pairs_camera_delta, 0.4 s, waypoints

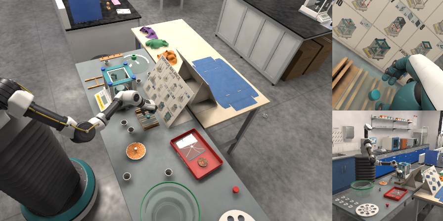R -113 12 1329, -6 65 76, 89 -31 34, 38, tips 15 20 124, 24 74 125, 7 74 125, -10 40 66, -21 39 59. Base. Camera 1123, 6 -64 -76

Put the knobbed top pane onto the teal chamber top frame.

position x=-3 y=+25 z=+32 rotation rx=+0.5 ry=+0.6 rz=+0.3 grip=-1 thumb thumb_x=+0 thumb_y=+0 thumb_z=+0 middle middle_x=+0 middle_y=+0 middle_z=-1 ring ring_x=+0 ring_y=+0 ring_z=-1 little little_x=+0 little_y=+0 little_z=+0 | base forward=+0 left=+0 turn_left=+0.0
